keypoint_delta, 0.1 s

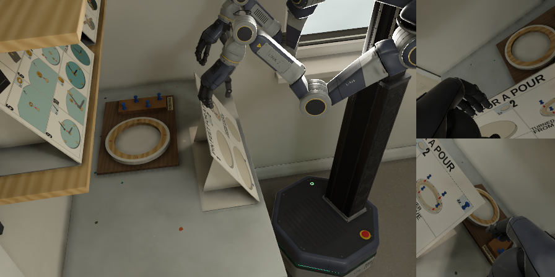R -16 825 1305, 0 100 0, -86 0 -51, 96, tips 15 -12 123, 21 106 124, 4 106 125, -13 107 122, -28 104 102. L -10 769 988, 16 99 3, 95 -16 25, 43, tips 15 -18 124, 21 -76 125, 4 -77 125, -12 -78 122, -28 -81 110. Base. Camera 1088, -4 69 72, 100 5 0

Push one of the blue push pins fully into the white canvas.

R500500500 L469505507509497498500502502t500501500i500499500m500500500r500501500l500501500 B500500500
